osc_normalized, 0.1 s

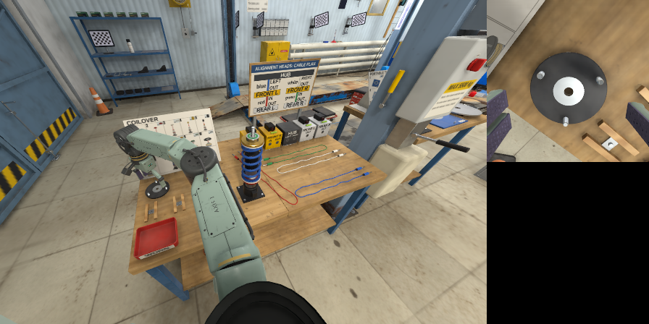R 601 574 61, 0 0 -100, -16 -99 0, 120. Base. Head 17 41. Camera 236 25 623, 72 22 -65, 30 -96 0

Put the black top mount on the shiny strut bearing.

[0.003, -0.002, -0.085, 0.000, 0.000, 0.000, -1.00, 0.000, 0.000, 0.000, 0.000, 0.000]
